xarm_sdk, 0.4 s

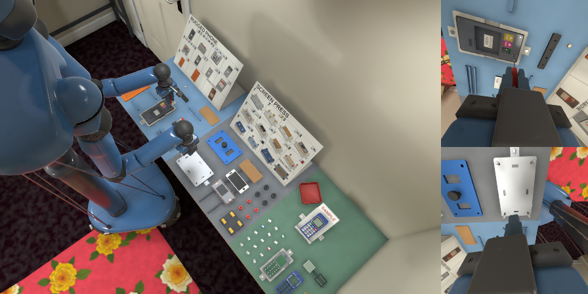R 366 -271 136, 0 0 -100, -99 -15 0, 0. L 464 42 97, 0 0 -100, 100 6 0, 14. Base. Camera 151 -775 1407, 25 31 -92, 79 -62 0
right.set_servo_cartesian([366.4, -270.9, 135.6, 179.8, -0.2, -81.2])
right.set_gripper_position(0)
left.set_servo_cartesian([463.7, 42.3, 96.6, -179.9, 0.0, 93.5])
left.set_gripper_position(125)
base.move(0.0, 0.0, 0.0)

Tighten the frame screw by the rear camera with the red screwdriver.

right.set_servo_cartesian([367.1, -270.9, 135.3, 179.7, -0.2, -81.2])
right.set_gripper_position(3)
left.set_servo_cartesian([463.7, 42.8, 94.3, -180.2, 0.1, 87.4])
left.set_gripper_position(4)
base.move(0.0, -0.2, 0.0)
